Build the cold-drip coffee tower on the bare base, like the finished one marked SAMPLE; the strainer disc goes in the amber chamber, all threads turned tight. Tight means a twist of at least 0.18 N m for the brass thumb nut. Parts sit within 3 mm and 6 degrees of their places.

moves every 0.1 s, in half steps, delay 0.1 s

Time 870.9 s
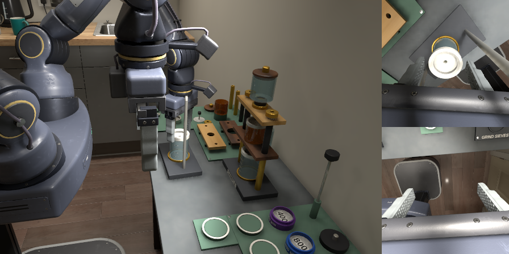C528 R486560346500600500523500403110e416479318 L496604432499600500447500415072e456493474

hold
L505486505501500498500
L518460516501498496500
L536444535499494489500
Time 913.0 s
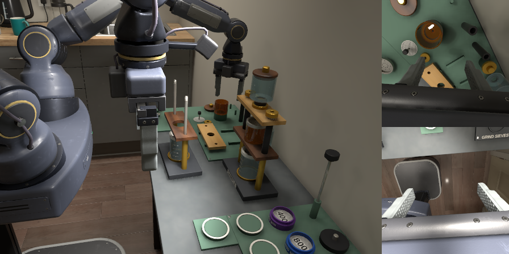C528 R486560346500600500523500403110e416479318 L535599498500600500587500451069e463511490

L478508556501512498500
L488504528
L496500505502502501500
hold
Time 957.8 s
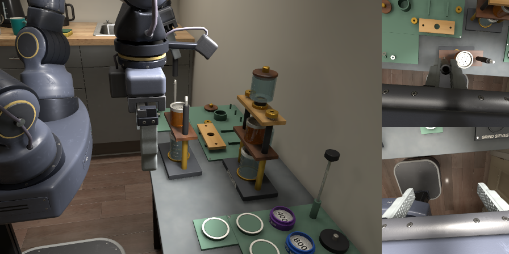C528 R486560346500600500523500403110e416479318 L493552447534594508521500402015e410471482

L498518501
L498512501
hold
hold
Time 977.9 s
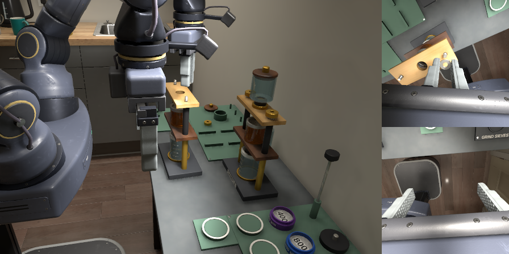C528 R486560346500600500523500403110e416479318 L500562417500600500470500405018e445483469

L498528501
L498522501
L498520501
L498512501
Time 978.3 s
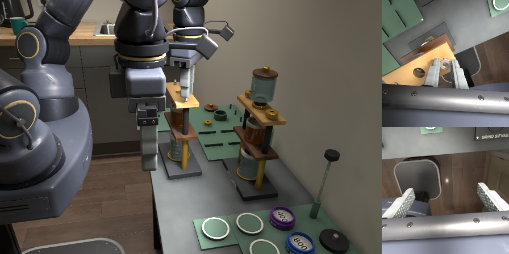C528 R486560346500600500523500403110e416479318 L500568417500600500470500405018e446484468

L498504501
hold
hold
L498506501
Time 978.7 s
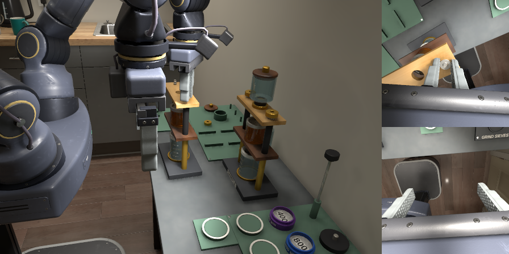C528 R486560346500600500523500403110e416479318 L500569417500600500470500405018e446484468

L498512501
L498510501
hold
hold
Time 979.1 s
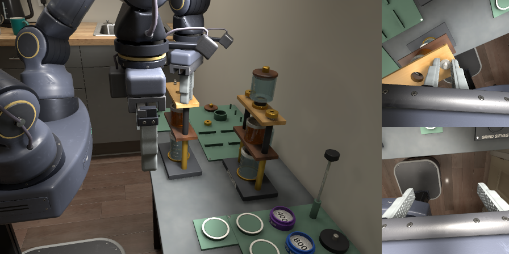C528 R486560346500600500523500403110e416479318 L500571417500600500470500405018e447484468

L498500501500500500516
hold
hold
hold
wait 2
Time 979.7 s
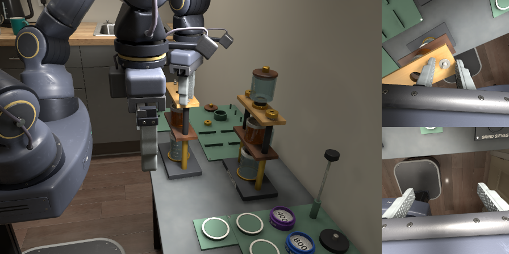C528 R486560346500600500523500403110e416479318 L500571417500600500470500405034e447484468

L496484505
L495456511499498502500
L488440534499492504500
L479446569495486509500
L471466596494480513504
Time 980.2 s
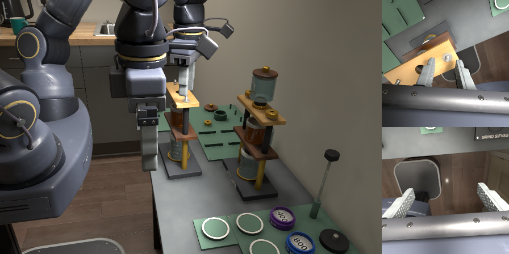C528 R486560346500600500523500403110e416479318 L499562422498600499473499404034e441481473

L468486607494476515500
L468500607496476515500
L465510609498478516500
L466516607498478516500
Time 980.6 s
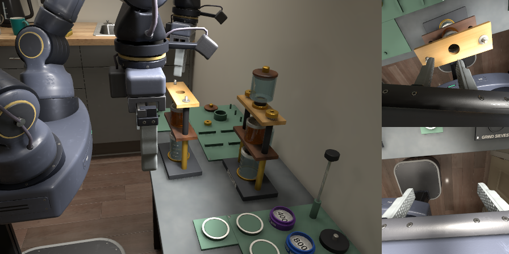C528 R486560346500600500523500403110e416479318 L493560443488599494490493401038e433479484

L468522605498478516500
L468526605498478516500
L469530603500478516500
L469534603500478516500
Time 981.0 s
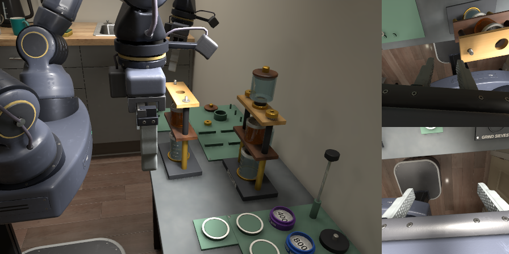C528 R486560346500600500523500403110e416479318 L487565465478597490506491401038e428480491

L469538602500480516500
L469542602500480516500e504520537
L471546598502480515500e511524536
L471554598502480515500
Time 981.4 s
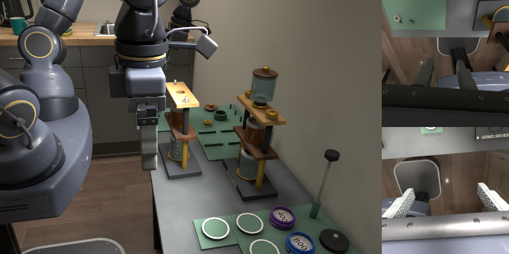C528 R486560346500600500523500403110e416479318 L481573486469594485522492403038e429484498

L473558590502482515500
L474568586502484515500
L476574578503486513500
L479582569503488511500
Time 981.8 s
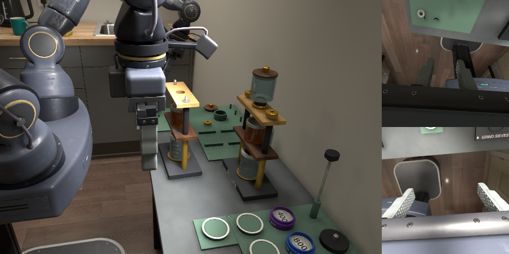C528 R486560346500600500523500403110e416479318 L476586504461590482534496406038e435491504

L481594559504488509500
L486596542502492507500
L491592524
L495568511500498500500
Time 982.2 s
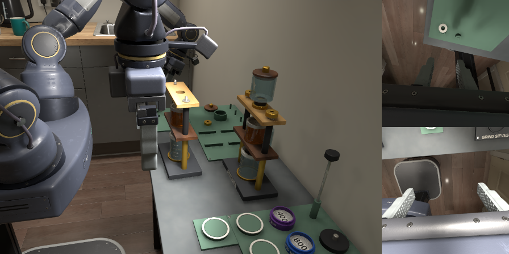C528 R486560346500600500523500403110e416479318 L473605515456588480541500409038e443503511

L497534503
hold
hold
hold
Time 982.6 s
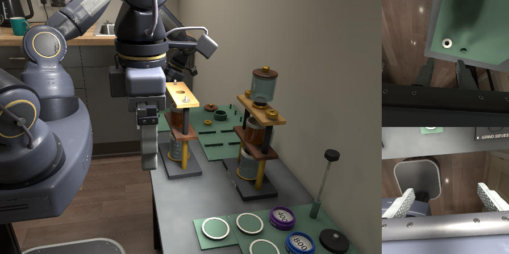C528 R486560346500600500523500403110e416479318 L472612516457588480542499409038e444505512

hold
hold
L501498498
hold
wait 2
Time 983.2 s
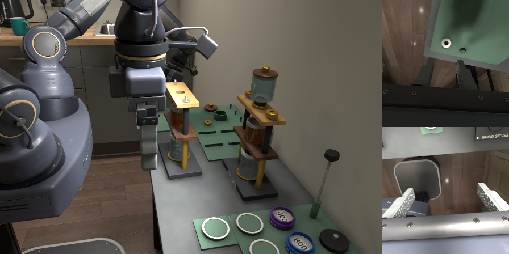C528 R486560346500600500523500403110e416479318 L473612516457588480542500409038e444505511

L498526499500498500496
L498552499
L498564499
L498552499
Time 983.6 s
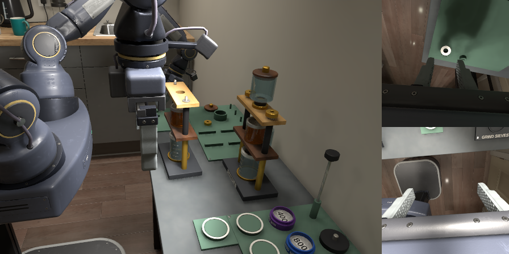C528 R486560346500600500523500403110e416479318 L473621515457588479543499409034e447511513

L498530499
L498510499
hold
L500500500502500501466
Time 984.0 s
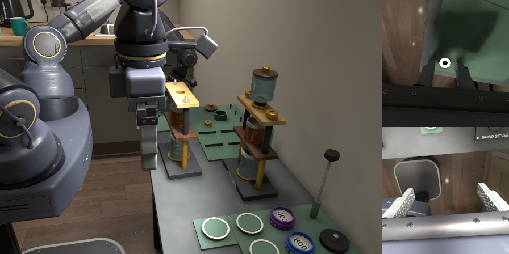C528 R485560346500600500523500403110e416479318 L473624515457588479543500410034e448513513

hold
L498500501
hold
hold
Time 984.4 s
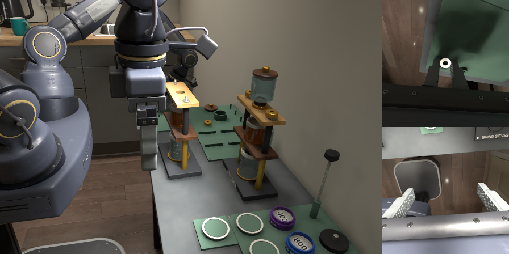C528 R486560346500600500523500403110e416479318 L473624515456588480543500410018e449513513

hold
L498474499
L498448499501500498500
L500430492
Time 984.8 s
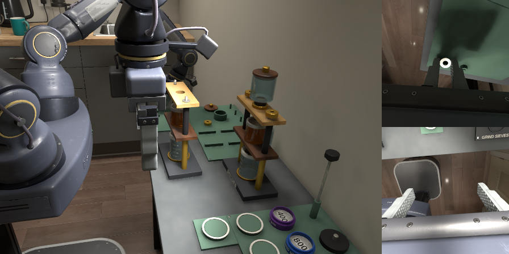C528 R486560346500600500523500403110e416479318 L473617516457588480543500410019e447510512

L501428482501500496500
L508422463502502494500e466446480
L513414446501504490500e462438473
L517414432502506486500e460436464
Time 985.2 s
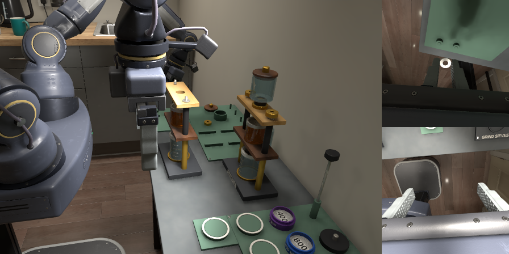C528 R486560346500600500523500403110e416479318 L475601507462591482541499409019e440498508

L520418422504508485500e461438460
L521424417504508485500
L522428415505508483500
L522432413505506483500
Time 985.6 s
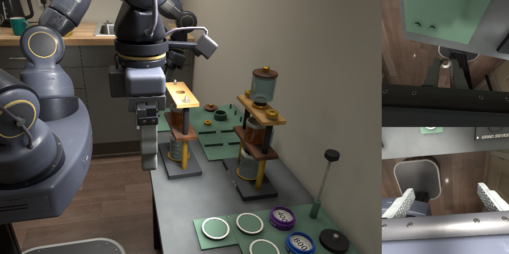C528 R486560346500600500523500403110e416479318 L479588493471595486536498407018e432487500

L521432408505508483500
L524434407505508483500
L523438411505508483500
L523438409505508481500
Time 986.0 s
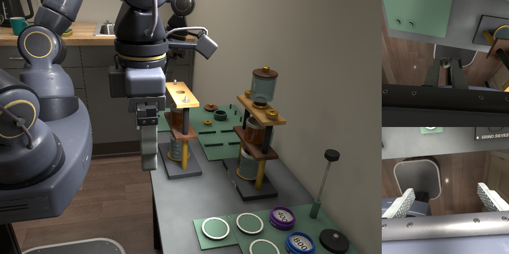C528 R486560346500600500523500403110e416479318 L484573472484598492530498405018e427480492

L523438409507508481500
L524438405507510481500
L523442409507510483500
L520450422506508485500
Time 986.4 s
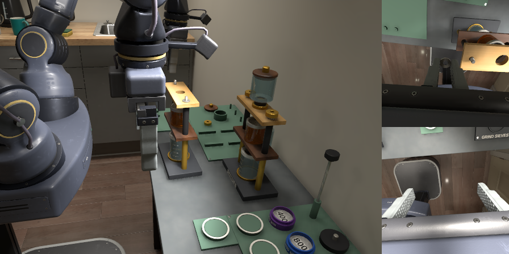C528 R486560346500600500523500403110e416479318 L490561453496600498523499403018e425476485

L514462442505504489500
L508482465502502492500
L501502490
L498510501
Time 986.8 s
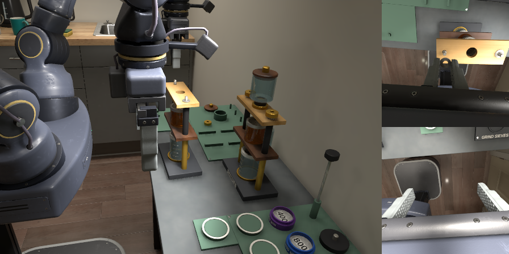C528 R486560346500600500523500403110e416479318 L491558446500600500522500402018e425475482

L497508503
hold
hold
hold
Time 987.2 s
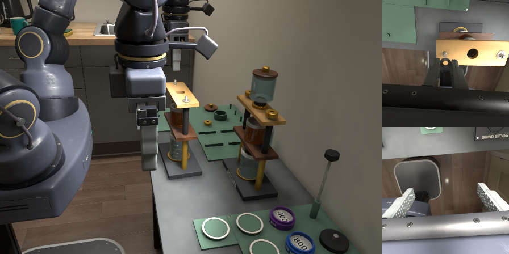C528 R486560346500600500523500403110e416479318 L491559447500600500522500402018e426476482

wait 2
L498498501
L495498503
hold
L498500501
hold
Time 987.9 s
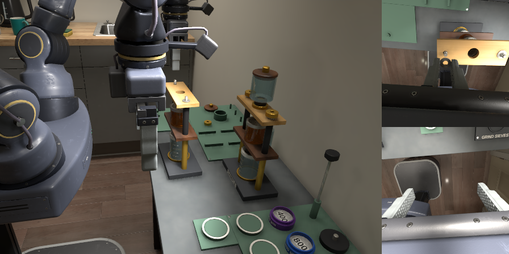C528 R486560346500600500523500403110e416479318 L491559447500600500522500402018e425475482

hold
L498516501
L496534501
L498538501
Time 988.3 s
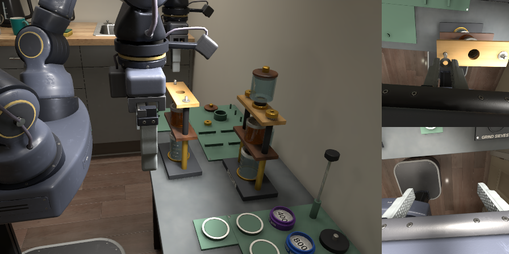C528 R486560346500600500523500403110e416479318 L491564447500600500522500402018e427476482

L498528499
L498522499
L496520499
L498512501
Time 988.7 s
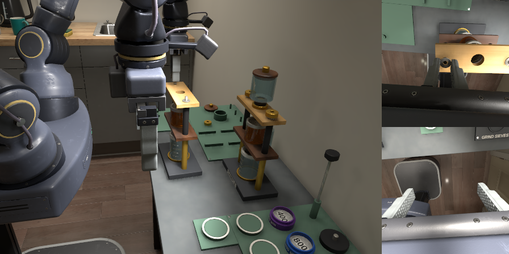C528 R486560346500600500523500403110e416479318 L491568447500600500522500402018e429477482

L498504501
hold
hold
L498506499
L498514499
